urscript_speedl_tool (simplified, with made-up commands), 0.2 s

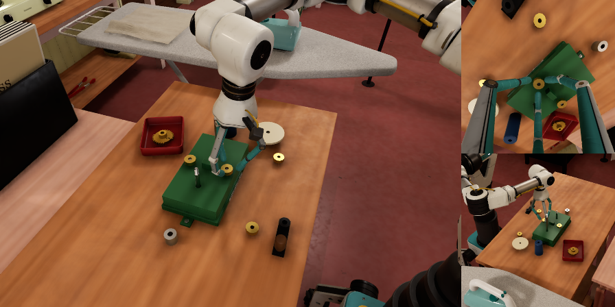R -10 526 496, -10 99 4, -99 -10 8, 34, tips 0 -24 199, 20 11 199, -20 12 199. Camera 598, -1 70 71, 100 1 0

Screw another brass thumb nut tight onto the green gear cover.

speedl(in_tool([-0.003, 0.006, 0.032, 0.00, 0.02, -0.24]), a=5)
rq_move(205)
set_thumb([0.000, 0.000, 0.000])
set_index([0.000, 0.000, 0.000])
set_middle([0.000, 0.000, 0.000])
